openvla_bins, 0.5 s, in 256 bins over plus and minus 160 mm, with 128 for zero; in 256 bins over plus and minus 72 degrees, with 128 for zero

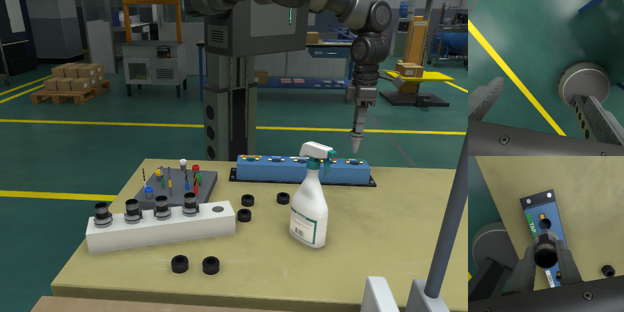R 350 -84 1034, -1 92 39, -12 39 -91, 27. L 690 -519 1372, 0 92 39, -79 24 -56, 110. Base. Camera 503, 0 -92 -39

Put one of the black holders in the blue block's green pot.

130 131 131 128 125 127 37 128 128 128 128 128 128 255 128 128 128
